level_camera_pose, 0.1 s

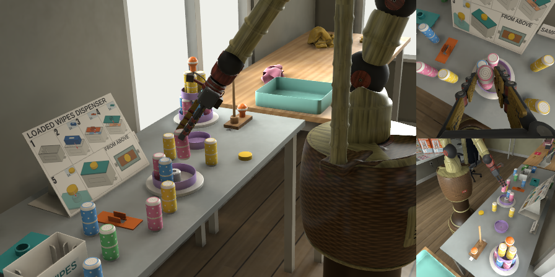R -112 692 1682, -58 82 2, 4 0 100, 38. Camera 901, -2 39 92, 100 5 0
R472673671442582502504500600038

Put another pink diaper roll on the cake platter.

R471682668437577506510501600035
